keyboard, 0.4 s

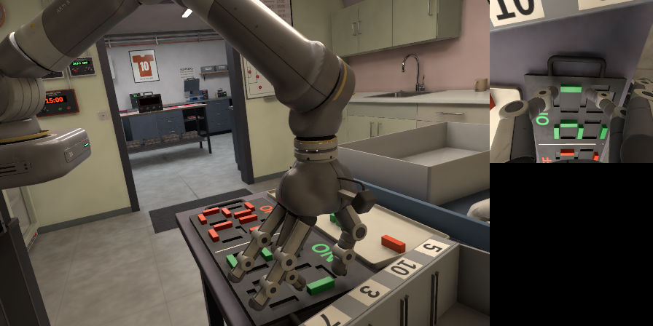R 82 287 431, -3 100 -1, -93 -3 -37, 50, tips 0 -37 176, 30 116 164, 0 36 179, -30 124 157. Camera 337, -3 24 97, 99 11 0

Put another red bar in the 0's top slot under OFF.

> d1 r8 w1 x7 thumb 0 3 0 index 0 2 -2 middle 0 -3 0
